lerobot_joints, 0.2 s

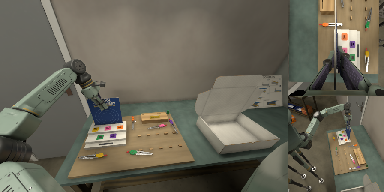R joints -39 103 72 78 61 102 67, 757 -85 216, -13 -31 -94, -91 42 -1, 5. Torso joints 609. Base. Camera 233 -47 563, 73 -45 -51, -52 -85 0
{"j1.pos": -39.1, "j2.pos": 103.2, "j3.pos": 72.2, "j4.pos": 77.8, "j5.pos": 61.2, "j6.pos": 102.2, "j7.pos": 67.0, "grip.pos": 4, "t1.pos": 608.8, "forward.pos": 0.0, "left.pos": 0.0, "turn_left.pos": 0.0}

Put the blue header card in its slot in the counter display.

{"j1.pos": -39.2, "j2.pos": 103.2, "j3.pos": 72.2, "j4.pos": 77.9, "j5.pos": 61.2, "j6.pos": 102.2, "j7.pos": 67.0, "grip.pos": 14, "t1.pos": 608.7, "forward.pos": -0.1, "left.pos": 0.1, "turn_left.pos": 0.0}
